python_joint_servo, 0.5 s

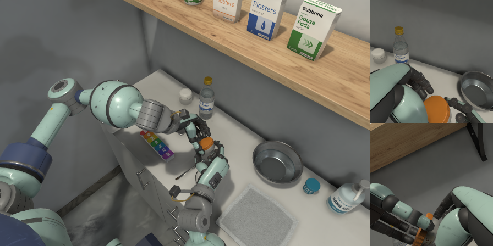R joints 31 14 -46 125 -14 -58 96, 541 60 1030, 51 79 -34, 84 -36 41, 27, tips 14 19 124, 13 78 125, 6 46 63, -10 43 56. L joints 89 43 -74 121 61 -83 124, 544 74 1048, 15 -61 -78, -83 -51 23, 68, tips 15 -6 124, 21 -88 125, 5 -88 125, -13 -89 121. Torso joints 351. Camera 226 -186 1647, 43 46 -78, 71 -70 -2
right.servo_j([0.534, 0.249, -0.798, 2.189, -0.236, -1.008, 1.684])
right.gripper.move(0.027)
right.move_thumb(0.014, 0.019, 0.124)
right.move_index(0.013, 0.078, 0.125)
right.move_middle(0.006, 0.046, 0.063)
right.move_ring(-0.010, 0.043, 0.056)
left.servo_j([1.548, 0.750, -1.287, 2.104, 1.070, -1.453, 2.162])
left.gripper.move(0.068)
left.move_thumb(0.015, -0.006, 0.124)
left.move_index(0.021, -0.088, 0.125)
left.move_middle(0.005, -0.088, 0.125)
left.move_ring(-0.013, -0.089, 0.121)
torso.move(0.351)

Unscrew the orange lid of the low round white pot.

right.gripper.move(0.012)
right.move_thumb(0.018, 0.058, 0.110)
right.move_index(0.020, 0.037, 0.110)
left.servo_j([1.548, 0.741, -1.281, 2.064, 1.124, -1.445, 2.111])
left.gripper.move(0.056)
left.move_thumb(0.015, -0.011, 0.124)
left.move_index(0.021, -0.083, 0.125)
left.move_middle(0.004, -0.082, 0.125)
left.move_ring(-0.013, -0.084, 0.121)
